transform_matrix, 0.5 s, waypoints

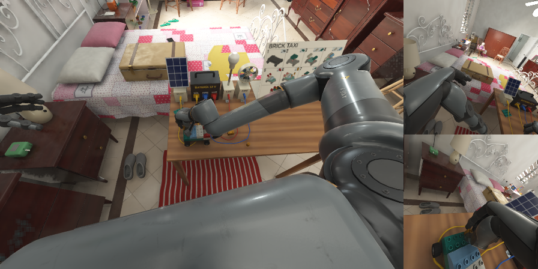R 489 -16 77, 3 2 -100, 81 59 4, 6, tips 16 36 123, 25 60 125, 6 58 124, -14 42 56. L 468 389 324, 24 -77 -59, -95 -31 1, 96, tips 17 13 122, 29 -106 123, 6 -107 125, -18 -107 121. Camera 115 -15 633, 49 -11 -86, -22 -97 0
right matrix: -0.590 0.807 0.030 0.489 0.807 0.590 0.023 -0.016 0.001 0.038 -0.999 0.077; gripper: 0.006; thumb: 0.016 0.036 0.123; index: 0.025 0.060 0.125; middle: 0.006 0.058 0.124; ring: -0.014 0.042 0.056
left matrix: 0.188 -0.951 0.244 0.468 -0.556 -0.308 -0.772 0.389 0.809 0.009 -0.587 0.324; gripper: 0.096; thumb: 0.017 0.013 0.122; index: 0.029 -0.106 0.123; middle: 0.006 -0.107 0.125; ring: -0.018 -0.107 0.121

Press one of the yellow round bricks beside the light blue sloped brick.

right matrix: -0.591 0.806 0.025 0.488 0.806 0.589 0.058 -0.017 0.032 0.055 -0.998 0.070; gripper: 0.000; thumb: 0.019 0.055 0.116; index: 0.024 0.049 0.121; middle: 0.006 0.048 0.120; ring: -0.013 0.043 0.056
left matrix: 0.188 -0.951 0.244 0.468 -0.556 -0.308 -0.772 0.389 0.810 0.010 -0.587 0.324
